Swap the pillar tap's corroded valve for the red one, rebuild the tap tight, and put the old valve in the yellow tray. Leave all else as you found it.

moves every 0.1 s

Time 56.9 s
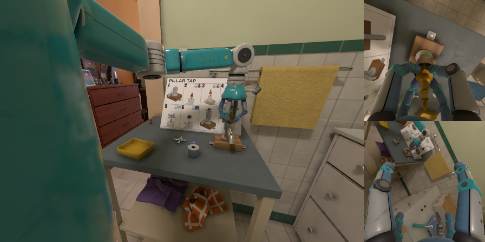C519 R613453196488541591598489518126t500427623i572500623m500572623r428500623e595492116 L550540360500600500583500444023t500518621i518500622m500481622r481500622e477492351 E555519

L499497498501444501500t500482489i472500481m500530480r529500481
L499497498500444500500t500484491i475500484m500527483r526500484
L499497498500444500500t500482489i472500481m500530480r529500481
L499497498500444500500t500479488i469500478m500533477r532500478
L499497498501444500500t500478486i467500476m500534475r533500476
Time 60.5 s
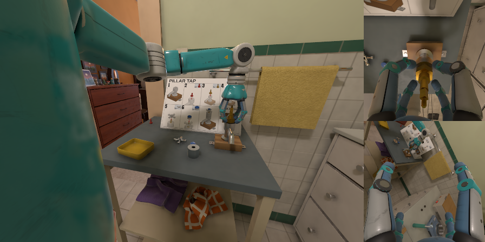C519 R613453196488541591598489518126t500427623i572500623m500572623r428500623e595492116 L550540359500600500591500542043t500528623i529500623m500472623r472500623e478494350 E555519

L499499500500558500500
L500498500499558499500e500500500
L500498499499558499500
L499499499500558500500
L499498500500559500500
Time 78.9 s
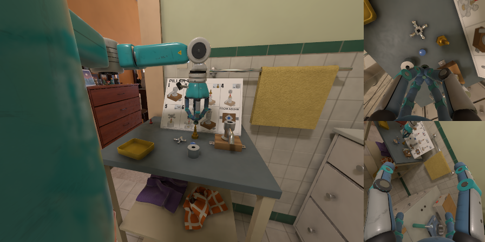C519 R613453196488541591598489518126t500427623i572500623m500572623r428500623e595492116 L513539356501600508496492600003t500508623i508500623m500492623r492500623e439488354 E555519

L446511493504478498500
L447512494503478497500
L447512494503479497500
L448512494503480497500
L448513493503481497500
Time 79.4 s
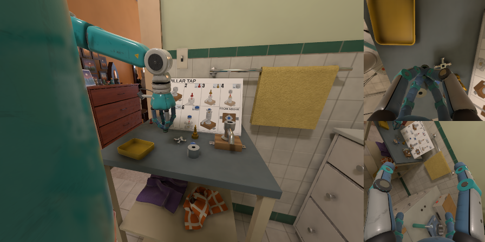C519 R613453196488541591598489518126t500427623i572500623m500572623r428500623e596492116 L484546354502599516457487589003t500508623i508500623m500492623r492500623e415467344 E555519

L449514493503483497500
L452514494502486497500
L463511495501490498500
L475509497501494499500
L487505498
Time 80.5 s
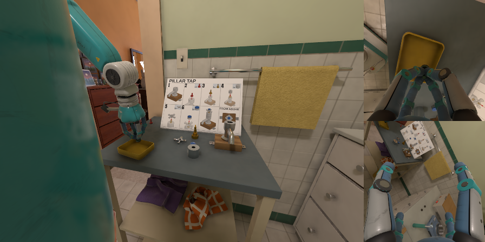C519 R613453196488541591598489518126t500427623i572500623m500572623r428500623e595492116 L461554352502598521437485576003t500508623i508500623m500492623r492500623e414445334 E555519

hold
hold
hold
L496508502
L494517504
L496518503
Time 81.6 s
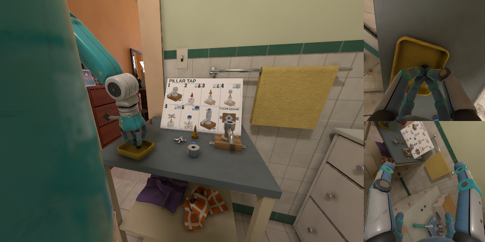C519 R613453196488541591598489518126t500427623i572500623m500572623r428500623e595492116 L459562353502598520437485576003t500508623i508500623m500492623r492500623e413454338 E555519

Lt500494497i489501494m500511494r509501495
L500498500500499499500t500498499i496500498m500504498r503500498
Lt500501500i501500500m500499500r499500500
Lt500502500i502500500m500498500r498500500
L499498500t500503500i503500500m500497500r497500500
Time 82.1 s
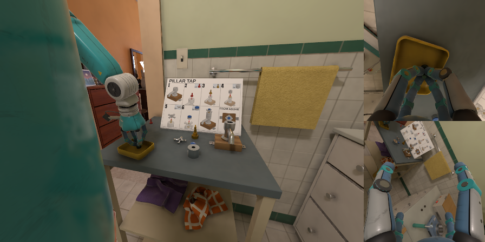C519 R613453196488541591598489518126t500427623i572500623m500572623r428500623e595492116 L460562353503598520436486576006t500510623i510500624m500490624r490500623e413453338 E555519

L499493499t500504500i504500500m500496500r496500500
L500486498t500510500i511500500m500489500r490500500
L500479498
L499475502m500493500
L496481516502499500500i504500500
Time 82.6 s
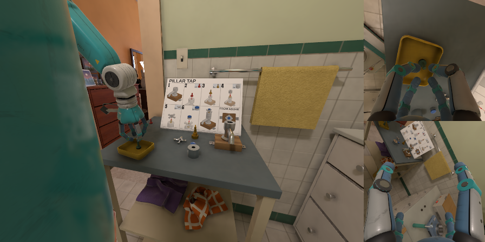C519 R613453196488541591598489518126t500427623i572500623m500572623r428500623e595492116 L459554353503598521436486575026t500520623i519500624m500481623r481500623e414444334 E555519

L494490532504499500500
L492496546507499500500
L491499554509498500500
L491500557511498500500
L492501558512498500500
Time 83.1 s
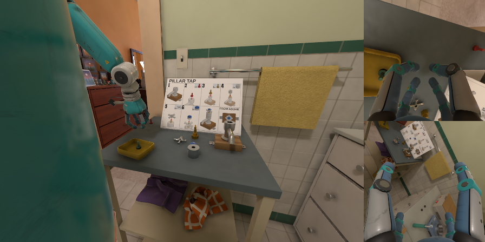C519 R613453196488541591598489518126t500427623i572500623m500572623r428500623e595492116 L456551378502594534434476571027t500521623i521500624m500480623r479500623e414447335 E555519

L493502558512498500500
L495502558512498499500
L498502558512498499500
L502503557511499500500
L505504550508499500500
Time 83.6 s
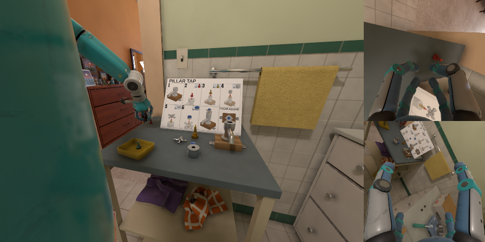C519 R613453196488540591598489518126t500427623i572500623m500572623r428500623e595492116 L454553410502585553431463562027t500521623i521500624m500480623r479500623e412464341 E555519

L507504539506499499500
L505502522
L502499507502500500500
hold
hold
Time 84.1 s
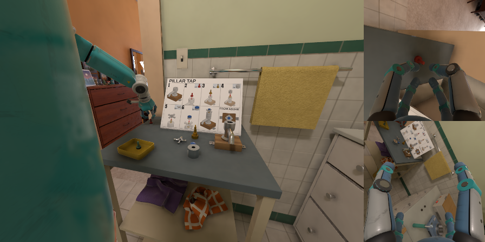C519 R613453196488540591598489518126t500427623i572500623m500572623r428500623e595492116 L456554421502582557430460560027t500521623i521500624m500480623r479500623e413473344 E555519

hold
hold
hold
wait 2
L497506503
L496514506
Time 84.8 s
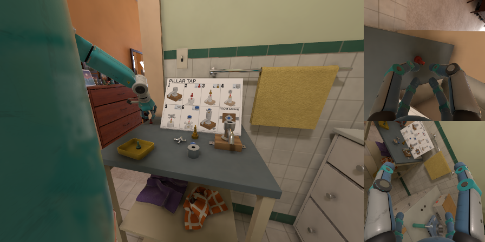C519 R613453196488541591598489518126t500427623i572500623m500572623r428500623e595492116 L456555422502582557431460559027t500521623i521500624m500480623r479500623e413474344 E555519

L497518509
L498516510
L499512507
L499507504
L500502502
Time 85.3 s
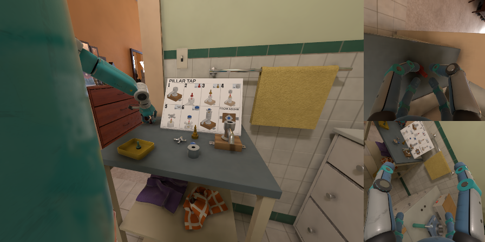C519 R613453196488541591598489518126t500427623i572500623m500572623r428500623e595492116 L455563426502582557431460560027t500521623i521500624m500480623r479500623e415483346 E555519

hold
L500499500
hold
Lt500496500i495500500m500505500r505500500
Lt500495500i494500500
L499498499t500495500m500506500r505500500
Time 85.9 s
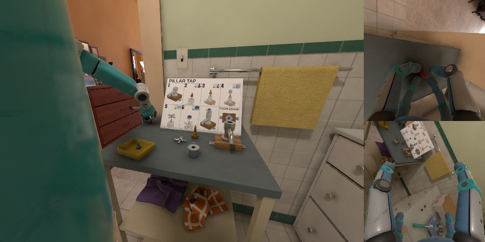C519 R613453196488541591598489518126t500427623i572500623m500572623r428500623e595492116 L455563426502582557431460560020t500517623i517500624m500483624r483500623e415483346 E555519

L499498499500499500500t500495500i494500500m500506500r506500500
Lt500495500i494500500m500506500r506500500
L500499500500499499500t500495500i494500500m500506500r506500500
Lt500495500i493500499m500506499r506500499
L499499500500500500500t500495500i493500499m500506499r506500499
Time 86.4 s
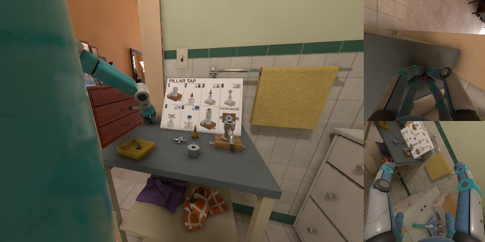C519 R613453196488541591598489518126t500427623i572500623m500572623r428500623e595492116 L455563426501582557429460559007t500510624i510500624m500490624r489500624e415483346 E555519

Lt500498500i498500499m500501499r504500500
Lt500497498i493500496m500507496r506500497
L500499500500501500500t500493495i488500493m500512493r511500493
Lt500491494i485500491m500516491r514500491
L499497498500501501500m500514492
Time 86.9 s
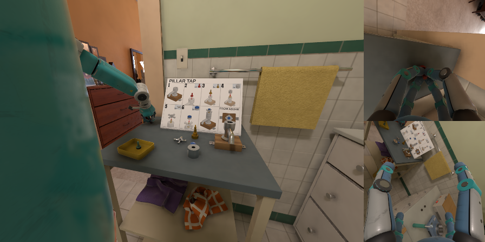C519 R613453196488541591598489518126t500427623i572500623m500572623r428500623e595492116 L455563426502582557430460559003t500508622i509500623m500491623r492500622e415483346 E555519

L498489492r512500493
L499480484499502501500
L508476471498505501500t500493496
L520477462497507501500
L531479460497508501500
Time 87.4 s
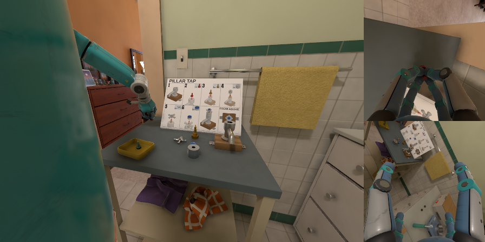C519 R613453196488541591598489518126t500427623i572500623m500572623r428500623e595492116 L461553412504584555436460566003t500508622i509500623m500491623r492500622e413470343 E555519

L538480462496510501500
L543481464496512502500
L546483466496513502500
L548484468496513501500
L548484470496514501500
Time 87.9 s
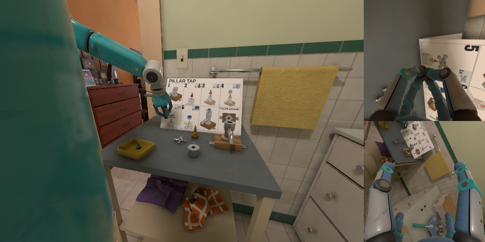C519 R613453196488541591598489518126t500427623i572500623m500572623r428500623e595492116 L485544393513587547454464581003t500508622i509500623m500491623r492500622e415469344 E555519

L548485471497515501500
L549485471497515501500
L550486472497514501500e526526514
L551487474497514500500e532523514
L551488474498514500500
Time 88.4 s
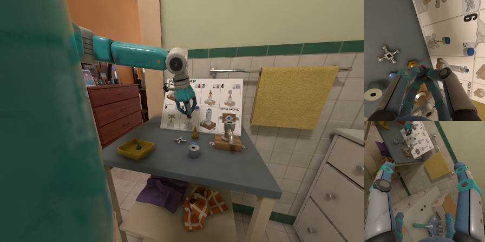C519 R613453196488541591598489518126t500427623i572500623m500572623r428500623e595492116 L513537377523590537479468592003t500508622i509500623m500491623r492500622e426481351 E555519

L551489474498514499500
L552489475499513499500
L552490475499512499500
L551492476499510499500
L547495478500508499500
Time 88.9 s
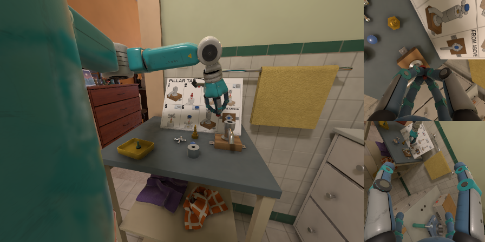C519 R613453196488541591598489518126t500427623i572500623m500572623r428500623e595491116 L541533363531591529500470595003t500508622i509500623m500491623r492500622e450492354 E555519

L534500483500505499500
L519504490500503499500
L508505496
L502502499
hold
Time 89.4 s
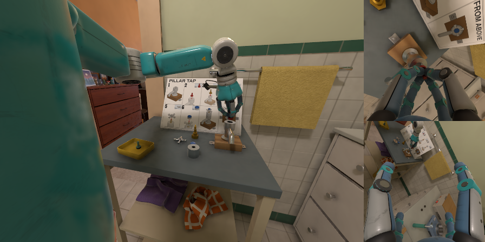C519 R613453196488541591598489518126t500427623i572500623m500572623r428500623e595492116 L549535359533590528504470595003t500508622i509500623m500491623r492500622e460496354 E555519

hold
L499499500
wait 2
L499501499501499501500
L499503499501499502500
L499504499i486499491m501514492r511499493
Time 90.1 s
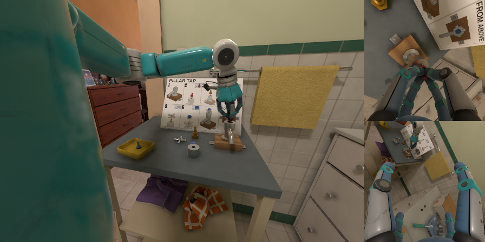C519 R613453196488541591598489518126t500427623i572500623m500572623r428500623e595492116 L549536359531591529503469595003t500508622i509500623m500491623r492500622e460496353 E555519

L499503499i486499491m501514492r511499493
L498503499500500501500i486499492m501514493r511499494
L499502499499500502500i486499492m501514492r511499493
L500502500495500506500i486499492m501514492r511499494
L502502502492500509500i486499492m501514492r511499494
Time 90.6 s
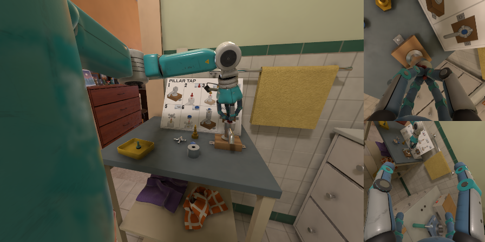C519 R613453196488541591598489518126t500427623i572500623m500572623r428500623e595492116 L549538359525594524505474596003t500508622i508500623m500492623r492500622e462497353 E555519

L504504503491500510500
L503505502492500510500i486499492m501514492r511499494
L501503501495500506500i486499492m501514492r511499494
Li486499492m501514492r511499494
Li486499492m501514492r511499494
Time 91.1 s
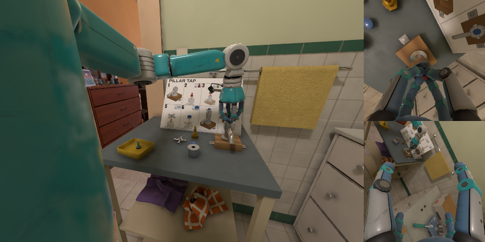C519 R613453196488541591598489518126t500427623i572500623m500572623r428500623e595492116 L549540360514598515507484598003t500508622i508500623m500492623r492500622e470497352 E555519

Li486499492m501514492r511499494
Lt500495497i490499494m501511494r509499495
Lt500498499i496500498m500504498r503500498
Lt500501500i501500500m500499500r499500500
Lt500502500i502500500m500498500r498500500
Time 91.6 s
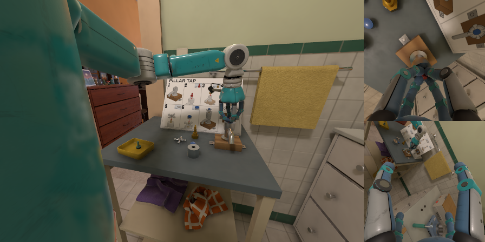C519 R613453196488541591598489518126t500427623i572500623m500572623r428500623e595492116 L549540360515598515507484598006t500510623i510500623m500490624r491500623e469497352 E555519

L500498499500499500500t500503500i503500500m500497500r497500500
Lt500504500i504500500m500496500r496500500
L500495500t500512501i512500500m500487500r488500501
L499486500t500515501i515500500m500484500r485500501
L497478501i513500500r487500501
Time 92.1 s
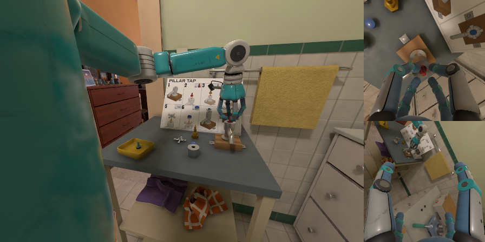C519 R613453196488541591598489518126t500427623i572500623m500572623r428500623e595492116 L549537360515598515506484598031t500523623i521500623m500478623r479500623e470495352 E555519

L490480504499496500500t500507500
L481487509497490500500r496500500
L468495516494480501500i502500500
L458500521492472502500
L456506523491467502500
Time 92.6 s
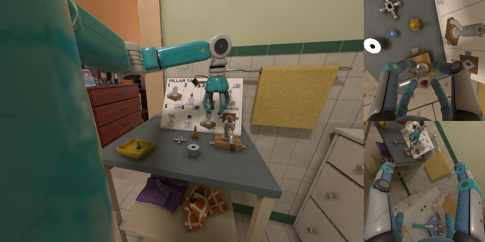C519 R613453196488541591598489518126t500427623i572500623m500572623r428500623e595492116 L534533368509599509473493596041t500527623i527500623m500473623r473500623e460492354 E555519

L458511522491465503500
L464517518493468504500
L470522515495473504500
L480525509496480503500
L489524505498486502500
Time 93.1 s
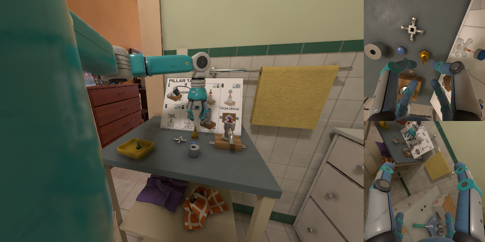C519 R613453196488541591598489518126t500427623i572500623m500572623r428500623e596492116 L519545376501600500430500571041t500527623i527500623m500473623r473500623e449494354 E555519

L496515501499493501500
hold
hold
hold
L500514500
L500528499500500500500
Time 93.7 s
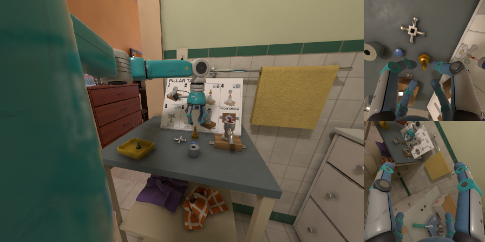C519 R613453196488540591598489518126t500427623i572500623m500572623r428500623e595492116 L518550376500600500427500569041t500527623i527500623m500473623r473500623e449497354 E555519

L499535499
L500532500
L500525499
L499515499
L499506499
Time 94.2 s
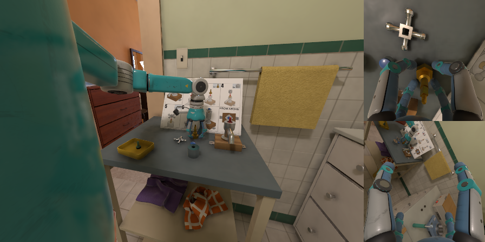C519 R613453196488541591598489518126t500427623i572500623m500572623r428500623e595492116 L518565376500600500427500568041t500527623i527500623m500473623r473500623e450504352 E555519

hold
L500498500
hold
Lt500495500i496500500m500505500r505500500
L500498500500499500500t500490500i490500500m500511500
Lt500495500i492500500m500506500r505500500
Lt500494500m500506500r506500500
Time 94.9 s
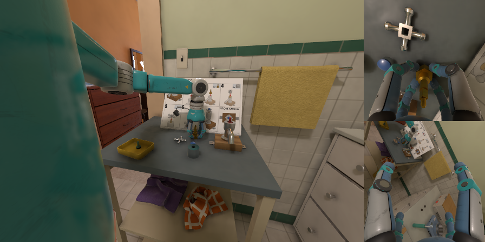C519 R613453196488541591598489518126t500427623i572500623m500572623r428500623e595492116 L518565376500600500427500568028t500521624i521500624m500479624r478500623e450504352 E555519

Lt500500499i499500500m500502500r506500500
Lt500495498i493500497m500508497r506500497
Lt500488494i483500491m500518491r515500492
Lt500482491i474500485m500525485r522500486
Lm500525485r523500487
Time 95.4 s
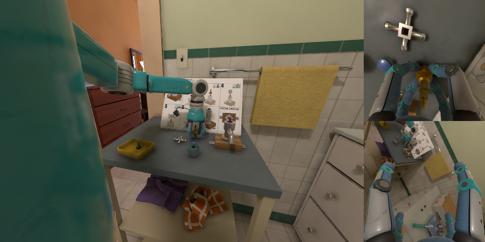C519 R613453196488541591598489518126t500427623i572500623m500572623r428500623e595492116 L518566376500600500427500568024t500519623i519500622m500481623r481500622e450504352 E555519

Lr522500488
L499495499m500524486
L501480499500499500500
L504462498500497500500
L510449495500495500500
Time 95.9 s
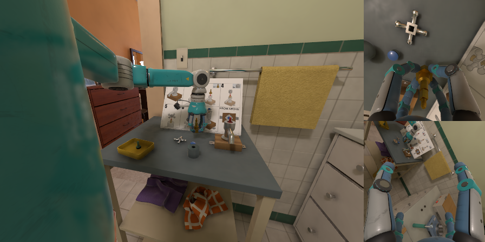C519 R613453196488541591598489518126t500427623i572500623m500572623r428500623e595492116 L520555375500600500424500566024t500519623i519500622m500481623r481500622e450501353 E555519

L518446491500493500500t500481490i473500484m500527484r524500486
L528450486500491500500t500479488i470500481m500530481r527500483
L537458481500490500500t500477486i468500478m500533478r530500480
L544468478500491500500
L547478477500492500500
